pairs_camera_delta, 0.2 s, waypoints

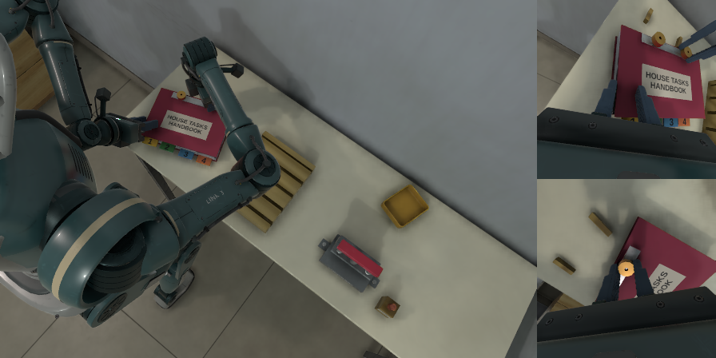R -165 -209 1016, -6 32 94, 39 88 -28, 22. L -325 -152 995, 41 -28 87, 90 29 -33, 31. Base. Camera 1755, 6 -33 -94

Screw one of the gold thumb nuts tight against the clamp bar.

R: position x=-1 y=-1 z=+0 rotation rx=-0.2 ry=+0.9 rz=+2.6 grip=-10 | L: position x=-1 y=+1 z=+4 rotation rx=-0.2 ry=-0.8 rz=+0.3 grip=-1 | base forward=+0 left=+0 turn_left=+0.0
